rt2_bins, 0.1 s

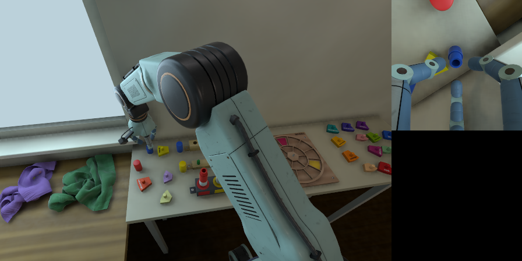R 558 117 68, 7 -3 -100, 100 2 7, 36, tips 0 -26 147, 23 13 146, -22 13 146. Base. Camera 44 173 661, 59 -32 -74, -47 -88 0

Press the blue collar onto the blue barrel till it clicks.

0 128 128 125 128 129 122 191 128 128 128 128 128 128 128 128 128 128 128 128
